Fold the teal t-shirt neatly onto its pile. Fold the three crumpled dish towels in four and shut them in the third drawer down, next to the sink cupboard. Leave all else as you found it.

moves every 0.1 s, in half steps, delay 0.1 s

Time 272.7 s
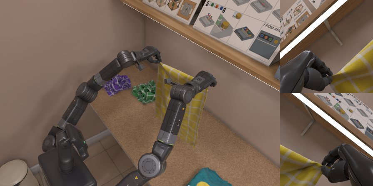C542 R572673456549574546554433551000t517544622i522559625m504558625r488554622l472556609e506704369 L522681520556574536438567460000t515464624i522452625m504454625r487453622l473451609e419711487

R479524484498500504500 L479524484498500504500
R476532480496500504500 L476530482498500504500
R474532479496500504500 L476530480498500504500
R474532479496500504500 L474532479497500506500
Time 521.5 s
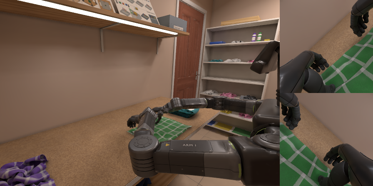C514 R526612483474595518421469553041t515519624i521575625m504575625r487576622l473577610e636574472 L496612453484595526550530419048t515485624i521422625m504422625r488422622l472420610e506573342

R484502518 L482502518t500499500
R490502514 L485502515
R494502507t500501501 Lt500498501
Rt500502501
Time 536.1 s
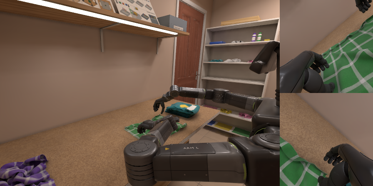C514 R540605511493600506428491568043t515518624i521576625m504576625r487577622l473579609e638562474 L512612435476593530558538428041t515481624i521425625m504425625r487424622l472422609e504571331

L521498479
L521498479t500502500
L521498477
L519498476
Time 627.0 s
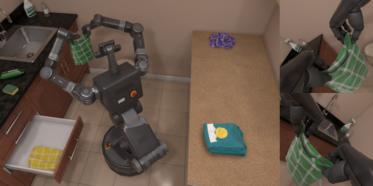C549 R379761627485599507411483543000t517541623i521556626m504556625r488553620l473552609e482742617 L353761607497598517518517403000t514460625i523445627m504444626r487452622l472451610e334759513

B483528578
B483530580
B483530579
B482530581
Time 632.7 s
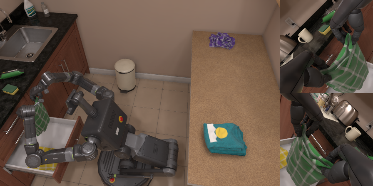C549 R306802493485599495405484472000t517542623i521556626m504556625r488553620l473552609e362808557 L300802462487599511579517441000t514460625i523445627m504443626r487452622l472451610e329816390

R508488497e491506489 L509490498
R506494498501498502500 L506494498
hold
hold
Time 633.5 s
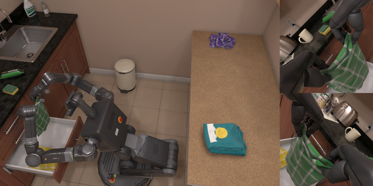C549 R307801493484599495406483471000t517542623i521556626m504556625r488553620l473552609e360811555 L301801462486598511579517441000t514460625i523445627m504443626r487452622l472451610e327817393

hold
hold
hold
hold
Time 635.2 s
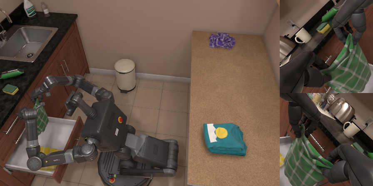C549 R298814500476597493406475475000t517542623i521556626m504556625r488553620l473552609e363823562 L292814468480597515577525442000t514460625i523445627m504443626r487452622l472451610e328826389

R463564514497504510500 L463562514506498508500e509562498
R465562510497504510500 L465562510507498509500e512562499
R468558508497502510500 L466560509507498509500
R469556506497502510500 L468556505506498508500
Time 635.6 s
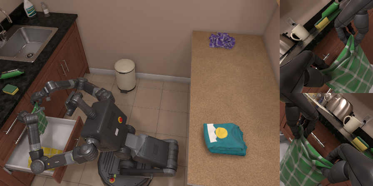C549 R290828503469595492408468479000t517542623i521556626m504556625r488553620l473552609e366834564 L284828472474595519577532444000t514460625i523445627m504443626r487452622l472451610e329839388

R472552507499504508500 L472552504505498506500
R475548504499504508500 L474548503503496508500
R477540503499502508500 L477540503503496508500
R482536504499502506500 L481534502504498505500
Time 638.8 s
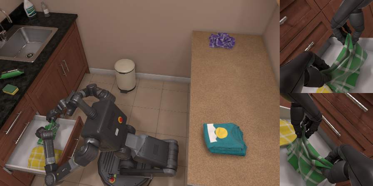C549 R305881500480598494406479473000t517542623i521556626m504556625r488553620l473552609e384860570 L299881468484598513576521439000t514460625i523445627m504443626r487452622l472451610e345867376

R534534491503496490500 L533536494495504494500
R531534494501496492500 L532534495495504494500
R529530495502496493500 L529528495495504494500
R526524495502496493500 L526524495495504494500
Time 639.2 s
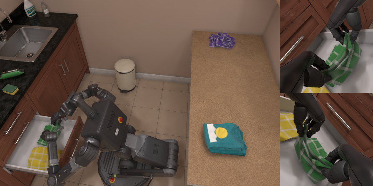C549 R312889498487599495406486470000t517542623i521556626m504556625r488553620l473552609e387862570 L305889467489599510575515436000t514460625i523445627m504443626r487452622l472451610e349870374

R518514496 L518514496
L506504498
hold
hold
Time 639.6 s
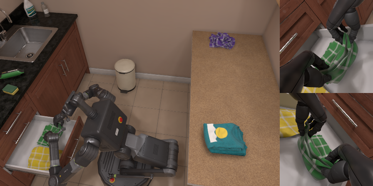C549 R316893497490599496406490468000t517542623i521556626m504556625r488553620l473552609e389863571 L310893466492599507574511434000t514460625i523445627m504443626r487452622l472451610e350871373

hold
hold
L502496499
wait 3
R510506497502500499500 L509506498499500498500
R519516495503500495500 L518514496496500495500
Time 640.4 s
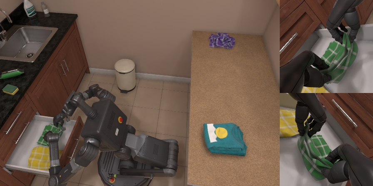C549 R316893497490599496406490468000t517542623i521556626m504556625r488553620l473552609e388863571 L310893466492599507575511434000t514460625i523445627m504443626r487452622l472451610e350871373

R526524495502500493500 L525522493493500495500
R528526493502498493500 L528526493493502495500
R529530495503498490500 L531530494494502492500
R529532495504498489500 L531532494494502492500
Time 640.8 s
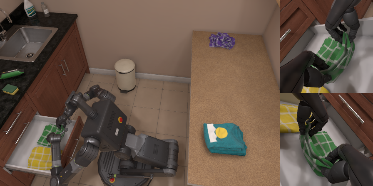C549 R322899496496600498406495467000t517542623i521556626m504556625r488553620l473552609e390865570 L315899465496600503574505433000t514460625i523445627m504443626r487452622l472451610e352873373

R531532494505498491500 L529532495492502493500
R528530493504498492500 L526530495492502493500e503504498
R522526495502498493500 L522526495495504494500
R518522496502498493500 L518520496496502495500
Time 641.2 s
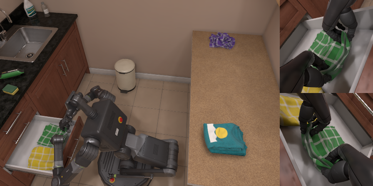C549 R328906495503600501406503466000t517542623i521556626m504556625r488553620l473552609e391867570 L322906464502600498573497432000t514460625i523445627m504443626r487452622l472451610e354875372

R512512499502498496500 L512512499
L506504498
L503502498499502498500
hold
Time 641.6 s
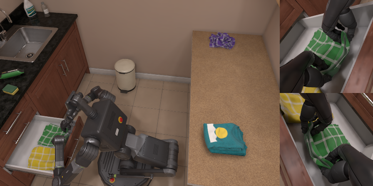C549 R330909494505600501406505465000t517541623i521556626m504556625r488553620l473552609e392868569 L323908463503600497573496432001t514460625i523445627m504444626r487452622l472451610e354875372

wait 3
Ri499486495 Lt503475490
Rt500510497i499491497m500497499r500502501l499503500 Lt502483494i497510496m500505498r500497500l500497500
Rt499500500i500498499m500501500r500505501l499507500 Lt501497498i498501498m500500499r500493500l500493500
Rt498493501i500503499m500503500r500506501l500508500 Lt501505499i498496499m500497500r500488501l499486501
Rt498493501i500503499m500503500 Lt501506499m500497499r500491500l500490500
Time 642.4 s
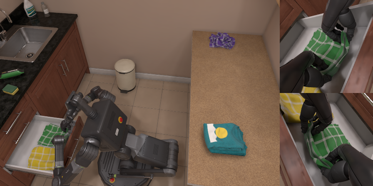C549 R330909494505600501406505465001t517541623i521557626m504557625r488556621l472555609e392868569 L324908463504600497572495431002t514460625i522444627m504443626r487449622l472448610e354875372

R502496499t498493501i500503499l500504500 Lt501507500i500497499
Rt499497501i500502500r500501500 Lt500503500m500499500
Rt500500501
Rt500501500r500501500l500501500 Lr500499500
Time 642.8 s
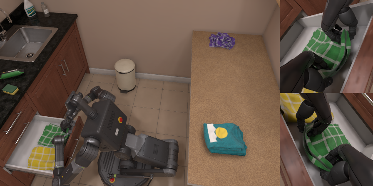C549 R330909495505600502406505465011t515533624i521559625m504560625r488559621l472561609e392868569 L323909463504600496572495431011t515466624i521441625m504440625r487441622l472438610e354875372

L502496499
R503498500t500497500i500503500m500503500r500504500l500504500 Lt500503500i500497500m500497500r500496500l500497500
Rr500503500
R503496500m500503500 L502498499
hold
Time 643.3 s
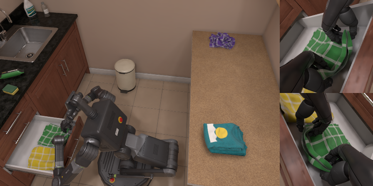C549 R330909495505600501406505465016t515531625i521563625m504562625r488563621l472565609e392868569 L324908463504600496572495431017t515469624i521437625m504438625r487437622l472435610e354875372

Rt500497500i500502500m500503500r500503500l500502500 Lt500503500i500497500m500497500r500497500l500497500
Ri500503500m500503500l500503500 L502496499
hold
Rr500501500 Lm500499500
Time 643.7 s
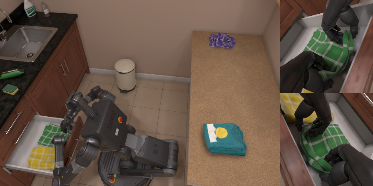C549 R330908495505600501406505465022t515528625i521565625m504565625r488566621l472568609e392868569 L324908463504600496572495431022t515472624i521434625m504435625r487434622l472432610e354875372

Rt500497500i500502500m500503500r500503500l500502500 L503498500t500503500i500497500m500496500r500497500l500496500
R503498500i500503500r500504500l500503500
Rr500503500
L502498499
R502496499
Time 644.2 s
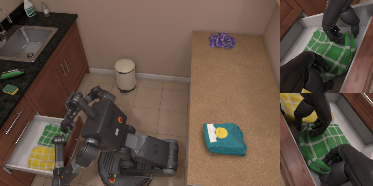C549 R331908495505600501406505465028t514526625i521569625m504569625r488569621l472571609e392868570 L324908463504600496572495431029t515475624i521431625m504431625r487431622l472428610e354875372

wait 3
L502496499
R502488499 L502486499
R502476499e490486503 L502476499
R500466500 L500466500
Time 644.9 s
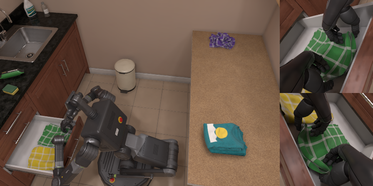C549 R331907495505600501406505465028t514525625i521569625m504569625r488569621l472571609e392868570 L324907463504600496572495431029t515475624i521431625m504431625r487431622l472428610e354875371

R501462502 L501462502
R503460500 L500460500
R502462499 L502462499
R500466500 L502466499
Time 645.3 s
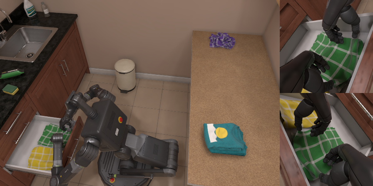C549 R331899495505600501406505465028t514525625i521569625m504569625r488569621l472571609e390864571 L324899463504600496572495431029t515475624i521431625m504431625r487431622l472428610e351873372

R502472499 L502472499
L503482500
R502494499
hold
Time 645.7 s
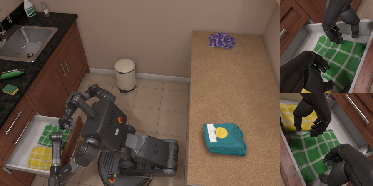C549 R331895495505600501406505465028t514525625i521569625m504569625r488569621l472571609e388862571 L324894463504600496572495431029t515475624i521431625m504431625r487431622l472428610e350871373

L500498500
R500496500 L500496500
R500486500e503496495 L500486500e505494503
R500470500501500502500e511488489 L500472500500500503500e515482506
R502456499e519472485 L502458499e525466506
R502450499500500503500e523460484 L502450499e529456505
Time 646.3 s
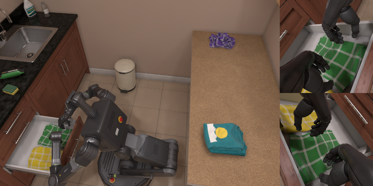C549 R330891495505600502406505465028t514525625i521569625m504569625r488569621l472571609e389861569 L324891463503600496572495431029t515475624i521431625m504431625r487431622l472428610e351869374

R502444499e522456483 L502444499501498502500e526450507
R502448499e520456484 L501446502e525450506
R500454500e519456485 L500454500e522450505
R500454500e517454486 L502456499e522450503
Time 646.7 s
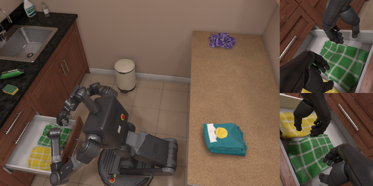C549 R331880495504600502406504465028t514525625i521569625m504569625r488569621l472571609e393852566 L324880463502600497573496432029t515475624i521431625m504431625r487431622l472428610e356858375

R502460499e518456488 L502462499e522452503
R502462499e518456488 L502460499e522452503
R502460499e517456486 L502460499e522452505
R502458499e517456486 L500458500e522452505
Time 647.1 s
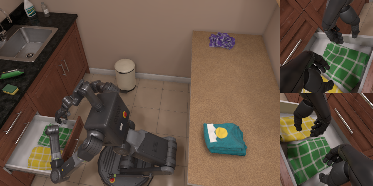C549 R330872495504600502406504465028t514525625i521569625m504569625r488569621l472571609e397842563 L324872463502600497573496432029t515475624i521431625m504431625r487431622l472428610e361847376

R501462502e517456486 L502462499e522452505
R500460500e517456486 L503460500e521452507
R502462499500500500500e514458486 L503462500e521454507
R503462500e513460484 L502462499499500498500e519456508
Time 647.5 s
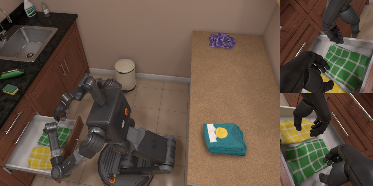C549 R330863495504600502406504465028t514525625i521569625m504569625r488569621l472571609e401832561 L324863463502600497573496432029t515475624i521431625m504431625r487431622l472428610e366837377

R502462499e515462483 L502462499e520458509
R502470499499500498500e516466482 L502470499e522462508
R503482500e516472482 L502482499502500499500e523470507
R502494499e510492487 Le515490506
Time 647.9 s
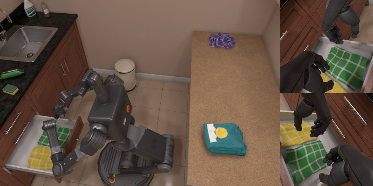C549 R330855495505600501406505465028t514525625i521569625m504569625r488569621l472571609e405823557 L324855463503600496573495432029t515475624i521431625m504431625r487431622l472428610e370828379

Re502504493
R500500500502500499500 L500500500
hold
hold
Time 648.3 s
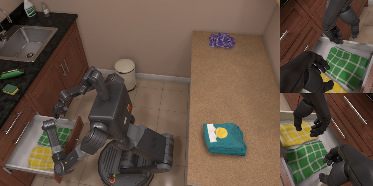C549 R330855495505600501407506465028t514525625i521569625m504569625r488569621l472571609e406823555 L324855463504600497573495432029t515475624i521431625m504431625r487431622l472428610e372827379

R505474496500504503500t501499500m500501500 L503474488500496503500t500501500i500499500
R503456495499508506500t501498500i500501500r500501500l500501500 L504454476501490504500m500499500r500499500
R502446493498510507500 L505442471504486505500
R504444492498510507500i500501500m500501500r500501500l500501500 L505442468504486505500t501502500i500499500m500499500r500498500l500499500
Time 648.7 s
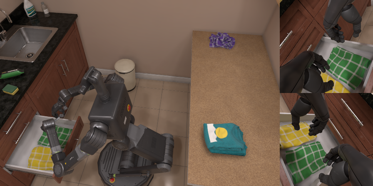C549 R331850494503600501405504468029t515525625i521569625m504569625r488570621l472572609e405822556 L324850460502600497575497434030t514475624i521431625m504430625r487430622l472428610e372826377

R505438493498510507500t500499500l500501500 L506436465505484506500r500499500
R506434495499510508500t500499500i500501500m500502500r500501500l500502500 L506432459505484506500i500499500m500499500r500499500l500498500
R508430497499512508500t500499500m500501500r500501500 L508428455503482508500t500501500
R508424497499514508500t500498500i500502500m500501500r500502500 L510424451503480508500t500501500i500498500m500499500r500499500
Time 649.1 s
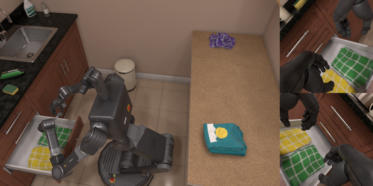C549 R331838493498600499403498475032t515523625i521570625m504571625r487571621l472573609e403820555 L325837453498600501582502444032t515477624i521430625m504429625r487429622l472427610e372823372

R509422498498512507500i500501500r500501500 L510420449504480505500m500499500
R511418501498508507500i500501500m500501500r500501500l500501500 L511418446502478503500t500501500m500499500r500499500l500499500
R515418506499506506500 L512418444501478504500t500501500m500499500r500499500
R519420508500506503500t500499500i500501500m500501500r500501500l500501500 L514420443501478504500t500501500i500499500m500499500r500499500l500498500e482450471
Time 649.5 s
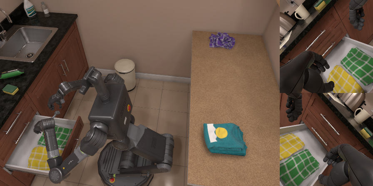C549 R333821493492600498402492484035t515522625i521572625m504572625r487572621l472574609e398815554 L326820442493600503590508458035t515478624i521428625m504428625r487428622l472426610e370818367

R521422511500506503500 L514422443500478503500t500501500e480426452
R523426513500504503500t500499500i500501500m500501500r500501500l500501500e479458509 L515426445500480503500t500501500m500499500r500499500e483410442
R525432516500504503500t500499500e486446524 L516432446500480503500t500501500e493414442
R524438517500504503500t500499500i500501500m500501500r500501500l500501500e492434535 L516438449500482503500t500501500m500499500r500499500e500420449
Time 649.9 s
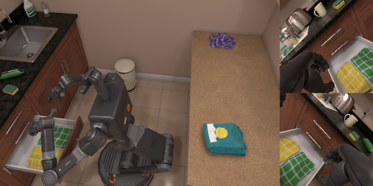C549 R337805495489599498401489488037t515521625i521573625m504573625r487573621l472575609e393807555 L329804429489599503596511473037t515479624i521427625m504427625r487427622l472424610e367804357

R524442517e497434535 L514444456501484502500e507426454
R524448517501502502500t500499500l500501500e501440530 L512450457501486502500t500501500i500499500l500499500e512434457
R522450518500504503500e507444528 L513452459501486502500e516440462
R520458515e510452525 L513460464501488502500e516452469
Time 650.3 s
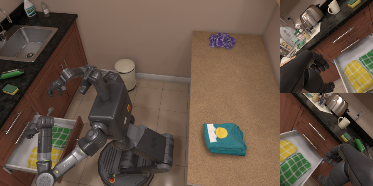C549 R341792499487599499401487490038t515520625i521574625m504574625r487574622l472576609e392793563 L332792419487599502598513485038t515480624i521427625m504426625r487426622l472424610e368788347

R513474510e507470515 L508474478e510472484
R505492503500500500500e502490503 Le502490496
hold
hold
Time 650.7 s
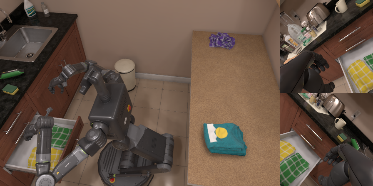C549 R344787501486599499401486492039t515520625i521574625m504574625r487574622l472577609e393787566 L333786414486599502599514491039t515480624i521426625m504426625r487426622l472423610e371781342

hold
L503498500498500501500
R504496502
hold
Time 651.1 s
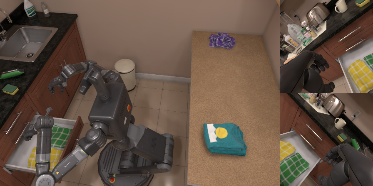C549 R344787501486599499401486492039t515520625i521574625m504574625r487574622l472577609e393787566 L333787414486599501599514491039t515480624i521426625m504426625r487426622l472423610e370781342

hold
hold
B500499498
B502497492
B504493482
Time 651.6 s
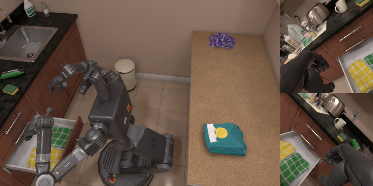C549 R344787501486599499401486492039t515520625i521574625m504574625r487574622l472577609e394787566 L333787414486599501599514490039t515480624i521426625m504426625r487426622l472423610e370781343

B505488471
B507485462
B509481454
B510478446
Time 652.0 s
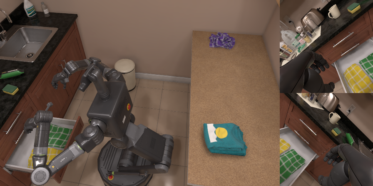C549 R347787515486599500401486500039t515520625i521574625m504574625r487574622l472577609e402787576 L329787429486599502597514482039t515480624i521426625m504426625r487426622l472423610e360781355

R503498500 B510475439
L504496502 B511473434
B512471429
B513470424
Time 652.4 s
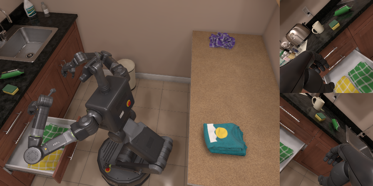C549 R358787544486599502403486518039t515520625i521574625m504574625r487574622l472577609e423787595 L325787463487599505593514465039t515480624i521426625m504426625r487426622l472423610e342781385

B514468420
B514467419
B513467419
B513468421
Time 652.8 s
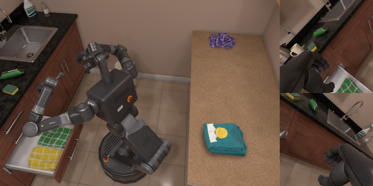C549 R380787579487599506409486540039t515520625i521574625m504574625r487574622l472577609e455787612 L328787508488599508582514444039t515480624i521426625m504426625r487426622l472423610e327781428

B513468423
B513470428
B512472431
B511475438
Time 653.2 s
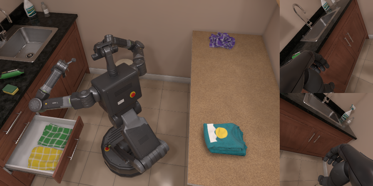C549 R406787604488599508420486558039t515520625i521574625m504574625r487574622l472577609e491786622 L341786545490599510569514429039t515480624i521426625m504426625r487426622l472423610e323781473

B510477443
B508480450
B507484460
B506488469
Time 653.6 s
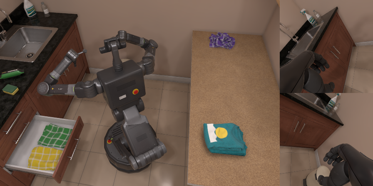C549 R436787623490599510433486573039t515520625i521574625m504574625r487574622l472577609e518786624 L360786579492599511553514416039t515480624i521426625m504426625r487426622l472423610e327781506

B504492478
B502496488
B501498495
B502500494
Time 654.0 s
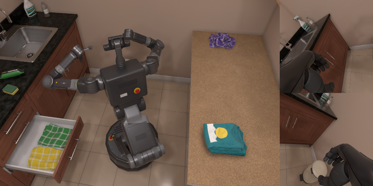C549 R447787628491599511438486578039t515520625i521574625m504574625r487574622l472577609e529787623 L369786590493599512547514413039t515480624i521426625m504426625r487426622l472423610e330781519

B504500487
B506499478
B509499470
B511499462
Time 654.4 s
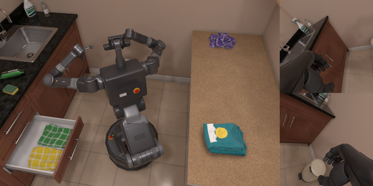C549 R451786630492599511441486580039t515520625i521574625m504574625r487574622l472577609e533787622 L371787594493599513543514411039t515480624i521426625m504426625r487426622l472423610e330781526

B513498455
B514498449
B516497442
B517497437
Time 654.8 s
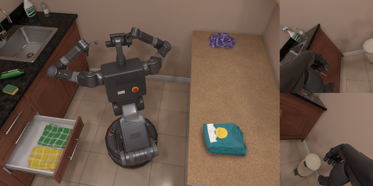C549 R466787637493599512453486587039t515520625i521574625m504574625r487574622l472577609e546787618 L382787612495599513531514406039t515480624i521426625m504426625r487426622l472423610e332781549

B519497433
B520497429
B521496425
B522496422
